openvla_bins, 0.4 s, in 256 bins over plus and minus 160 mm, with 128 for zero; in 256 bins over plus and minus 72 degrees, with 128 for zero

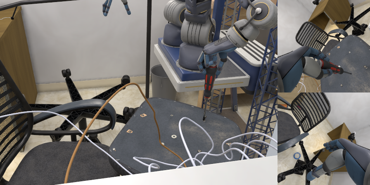R -91 -337 1220, 0 86 51, -98 9 -15, 81, tips 13 -10 103, 18 89 104, 3 90 105, -11 90 102. L 221 -68 886, -5 86 51, 98 15 -16, 21, tips 8 -20 104, 20 -51 105, 4 -55 105, -8 -37 47. Camera 1289, 1 -86 -51

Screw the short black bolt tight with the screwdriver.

128 128 128 128 128 128 255 128 128 128 128 128 128 128 128 128 128 128 128 138 115 163 128 94 108 17 129 128 127 128 128 128 128 128 128 128 128 128
